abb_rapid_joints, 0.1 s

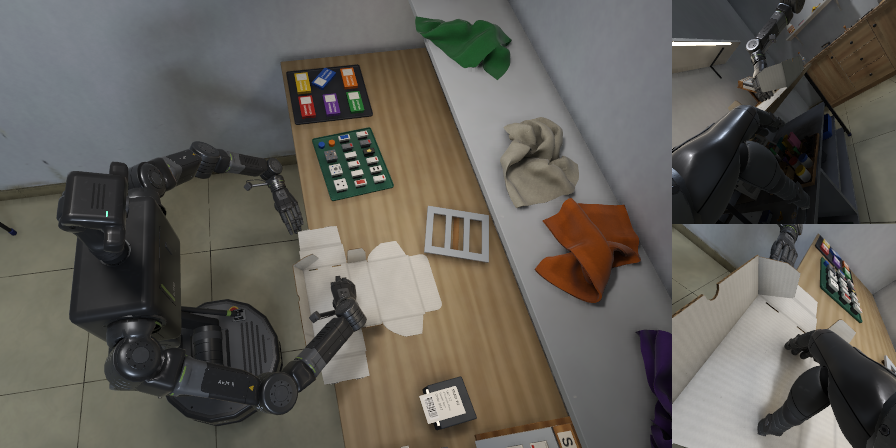R joints 57 19 -77 60 97 -53 -64, 497 -19 815, 1 3 -100, 1 100 3, 96, tips 15 -13 122, 21 106 124, 4 106 125, -13 107 122, -28 103 103. L joints 25 45 -54 40 152 -78 -130, 373 323 743, 15 -57 -81, -21 78 -59, 96, tips 15 10 124, 21 -103 125, 4 -103 125, -12 -104 122, -28 -102 103. Torso joints 376. Base. Camera 363 -472 2234, 11 46 -88, 98 -17 3
T_ROB_R: MoveAbsJ [56.9,18.6,-76.6,60.0,96.8,-53.2,-64.1], vmax, fine, tool0;
T_ROB_R: g_MoveTo 96.0;
T_ROB_R: Set_thumb [15.0,-12.7,122.1];
T_ROB_R: Set_index [20.8,106.1,123.9];
T_ROB_R: Set_middle [4.0,106.3,125.1];
T_ROB_R: Set_ring [-12.8,106.6,121.7];
T_ROB_R: Set_little [-27.8,103.2,102.9];
T_ROB_L: MoveAbsJ [25.2,45.3,-53.5,39.6,152.2,-78.4,-129.8], vmax, fine, tool0;
T_ROB_L: g_MoveTo 96.0;
T_ROB_L: Set_thumb [14.9,10.2,123.6];
T_ROB_L: Set_index [21.2,-102.5,125.3];
T_ROB_L: Set_middle [4.0,-103.4,125.4];
T_ROB_L: Set_ring [-12.4,-104.2,121.6];
T_ROB_L: Set_little [-27.8,-102.4,103.4];
Set_torso [375.6];
Set_base [0.0,0.0,0.0];

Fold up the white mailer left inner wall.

T_ROB_R: MoveAbsJ [56.3,17.9,-76.9,58.4,96.8,-53.3,-65.1], vmax, fine, tool0;
T_ROB_R: g_MoveTo 89.2;
T_ROB_R: Set_thumb [13.5,-8.0,123.0];
T_ROB_R: Set_index [21.1,106.3,123.9];
T_ROB_R: Set_middle [4.9,102.3,126.9];
T_ROB_R: Set_ring [-12.7,107.0,121.5];
T_ROB_R: Set_little [-28.5,105.1,101.9];
T_ROB_L: MoveAbsJ [21.5,43.2,-46.6,44.2,146.9,-75.6,-127.5], vmax, fine, tool0;
T_ROB_L: g_MoveTo 95.5;
T_ROB_L: Set_thumb [14.9,8.7,124.1];
T_ROB_L: Set_index [21.2,-103.9,125.2];
T_ROB_L: Set_middle [4.1,-103.5,125.4];
T_ROB_L: Set_ring [-12.4,-104.0,121.6];
T_ROB_L: Set_little [-27.8,-102.6,103.6];
Set_torso [376.5];
Set_base [0.2,0.0,0.0];
